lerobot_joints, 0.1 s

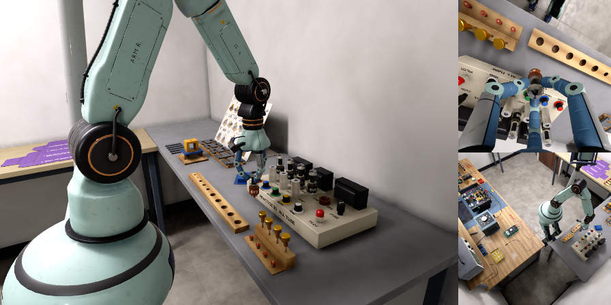R joints -11 13 126 -3 34 -71, 359 72 149, 0 0 -100, 9 100 0, 23, tips 0 -18 146, 17 10 146, -18 10 146. Torso joints 284. Base. Camera -5 -586 493, 38 86 -33, 91 -42 -5
{"j1.pos": -11.1, "j2.pos": 13.5, "j3.pos": 125.9, "j4.pos": -2.6, "j5.pos": 33.7, "j6.pos": -71.5, "grip.pos": 16, "thumb_x.pos": 0.0, "thumb_y.pos": -17.9, "thumb_z.pos": 146.0, "index_x.pos": 17.2, "index_y.pos": 9.8, "index_z.pos": 145.9, "middle_x.pos": -17.8, "middle_y.pos": 10.1, "middle_z.pos": 146.1, "t1.pos": 284.5, "forward.pos": 0.0, "left.pos": 0.0, "turn_left.pos": 0.0}

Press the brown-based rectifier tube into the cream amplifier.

{"j1.pos": -6.6, "j2.pos": 15.9, "j3.pos": 117.1, "j4.pos": -1.4, "j5.pos": 40.1, "j6.pos": -80.5, "grip.pos": 6, "thumb_x.pos": 0.0, "thumb_y.pos": -2.9, "thumb_z.pos": 138.7, "index_x.pos": -2.0, "index_y.pos": -1.5, "index_z.pos": 135.1, "middle_x.pos": 2.4, "middle_y.pos": -1.2, "middle_z.pos": 134.8, "t1.pos": 284.4, "forward.pos": 0.0, "left.pos": 0.0, "turn_left.pos": 0.0}
